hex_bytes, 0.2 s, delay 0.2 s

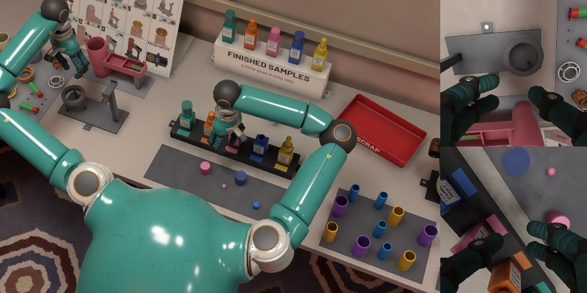R 44 1412 938, 3 100 2, -79 3 -61, 22, tips 0 -18 145, 12 21 146, -12 20 146. L -411 1337 1147, 0 100 0, -86 0 50, 28, tips 0 23 146, 12 -22 147, -12 -22 146. Base. Camera 1520, 1 84 55, 100 -2 0

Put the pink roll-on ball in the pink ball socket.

8998FC9217E381368ED898007E98108007ED80C8007ED80C800800800800800800C68800800800800800800800800800800800800
